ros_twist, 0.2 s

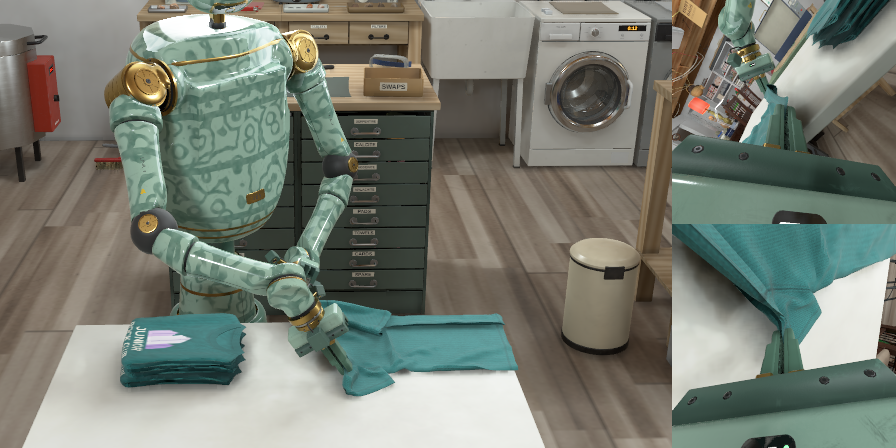R 578 -201 818, 40 36 -85, 65 54 53, 3. L 332 -57 819, 65 -76 0, -32 -27 -91, 3. Base. Camera 1613 -1473 1803, -59 71 -38, 77 64 1

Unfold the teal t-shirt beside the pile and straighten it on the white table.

right_twist: {linear: {x: -0.005, y: -0.011, z: -0.023}, angular: {x: 0.13, y: -0.18, z: 0.00}}
right_gripper: {position: 0.001}
left_twist: {linear: {x: -0.010, y: -0.009, z: -0.041}, angular: {x: 0.32, y: -0.44, z: 0.02}}
left_gripper: {position: 0.001}
cmd_vel: {linear: {x: 0.000, y: 0.000}, angular: {z: 0.00}}
